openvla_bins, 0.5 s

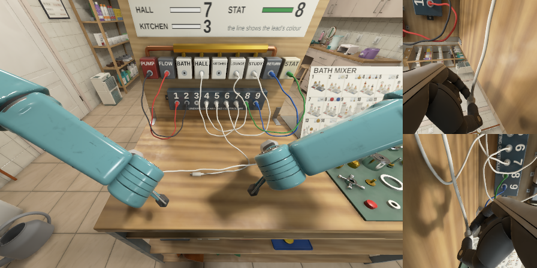R 261 90 445, 70 47 54, -11 -68 73, 2, tips 18 33 106, 18 58 108, 6 43 69. L -242 123 408, -70 55 46, 5 68 -73, 2, tips 18 -33 106, 19 -58 108, 6 -44 69. Base. Head 0 41. Camera 414, 0 -75 -66

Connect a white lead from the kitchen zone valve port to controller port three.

128 110 112 128 128 128 0 127 128 128 127 129 127 128 129 125 128 111 113 128 128 128 0 128 128 128 128 128 128 128 127 125 128 128 128 128 128
